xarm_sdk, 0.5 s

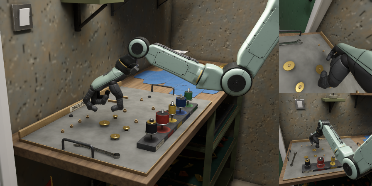R 621 303 65, -1 -1 -100, 82 58 -1, 29, tips 22 23 128, 22 90 131, 8 53 89, -13 48 80. Base. Camera -164 1154 514, 57 -76 -31, -80 -60 1
arm.set_servo_cartesian([620.7, 302.9, 65.3, -179.4, 0.1, 125.1])
arm.set_gripper_position(211)
arm.move_thumb(22.1, 23.5, 128.3)
arm.move_index(22.2, 89.8, 130.7)
arm.move_middle(8.1, 52.6, 89.4)
arm.move_ring(-13.3, 48.1, 79.6)
base.move(0.0, 0.0, 0.0)

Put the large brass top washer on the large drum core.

arm.set_servo_cartesian([621.7, 302.5, 50.4, -180.0, -0.1, 125.1])
arm.set_gripper_position(213)
arm.move_thumb(21.9, 23.9, 128.9)
arm.move_index(22.5, 89.9, 130.4)
arm.move_middle(8.1, 52.8, 89.2)
arm.move_ring(-13.4, 48.3, 79.2)
base.move(0.2, 0.0, 0.0)
